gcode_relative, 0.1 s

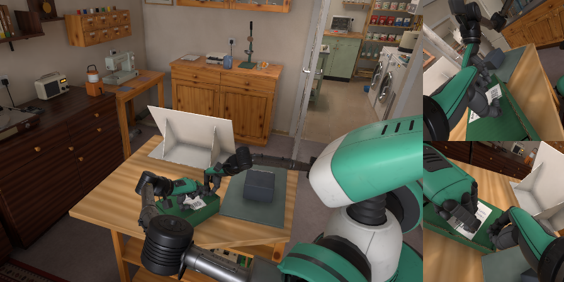R 562 -52 87, 2 23 -97, 100 -7 0, 0, tips 12 40 122, 23 48 125, 4 49 124, -10 41 60, -22 40 55. L 548 31 91, -10 -35 -93, 24 90 -36, 26, tips 16 -19 106, 16 -76 107, 6 -44 74, -10 -40 66, -22 -39 60. Base. Camera -7 564 791, 59 -64 -49, -72 -69 3

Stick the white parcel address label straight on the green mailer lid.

T2 G91 G1 X-0.2 Y-1.0 Z1.2 A-2.3 B0.7 C-0.3 S26.1
